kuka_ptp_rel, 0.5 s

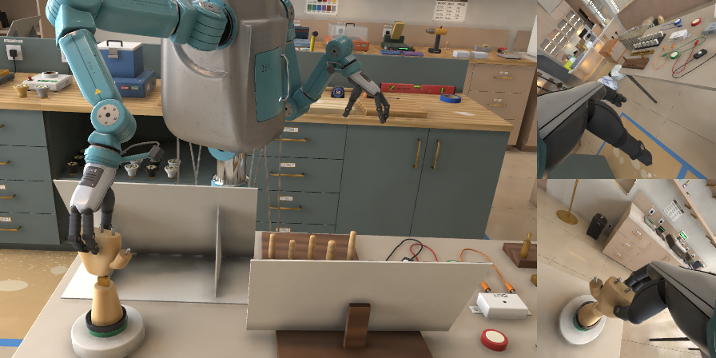R joints 70 127 -113 106 39 -39 101, 83 -715 217, 0 0 -100, 10 -100 1, 23, tips 15 28 124, 24 66 125, 6 66 125. L joints 10 6 -15 141 -3 -112 15, 370 176 278, 0 0 -100, -100 0 0, 96, tips 15 12 123, 21 -106 124, 4 -106 125. Torso joints 450. Base. Camera 645 -1321 686, -33 86 -39, 92 38 5

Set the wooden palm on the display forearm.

R: PTP_REL {A1 1.71, A2 -1.57, A3 -2.11, A4 -1.08, A5 -1.97, A6 0.22, A7 1.79}
R: GRIP(8.4)
